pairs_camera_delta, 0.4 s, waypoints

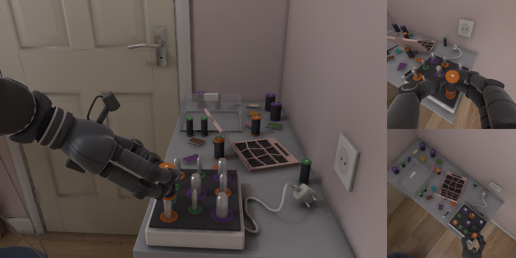R -55 78 549, 77 41 48, 33 39 -86, 22, tips 0 -22 176, 15 22 178, -15 22 178. Base. Camera 441, -3 -91 -41

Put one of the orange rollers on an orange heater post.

position x=+1 y=+32 z=+14 grip=-14 thumb thumb_x=+0 thumb_y=+9 thumb_z=-3 index index_x=+0 index_y=-7 index_z=-2 middle middle_x=+0 middle_y=-7 middle_z=-2 | base forward=+0 left=+0 turn_left=+0.0
